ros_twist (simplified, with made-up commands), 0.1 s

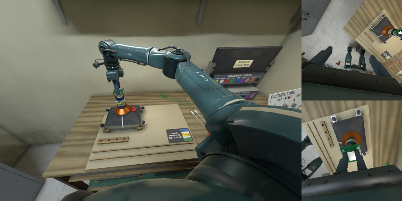R 606 -171 277, 1 0 -100, 87 -49 1, 23. L 500 181 565, 0 0 -100, 0 -100 0, 110. Base. Head -34 39. Camera 100 -49 581, 64 -44 -62, -57 -82 0

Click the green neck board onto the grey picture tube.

right_twist: {linear: {x: 0.000, y: 0.000, z: 0.000}, angular: {x: 0.00, y: 0.00, z: 0.00}}
right_gripper: {position: 0.039}
left_twist: {linear: {x: 0.000, y: 0.000, z: 0.000}, angular: {x: 0.00, y: 0.00, z: 0.00}}
left_gripper: {position: 0.110}
cmd_vel: {linear: {x: 0.000, y: 0.000}, angular: {z: 0.00}}
head: {pan: 0.00, tilt: 0.00}
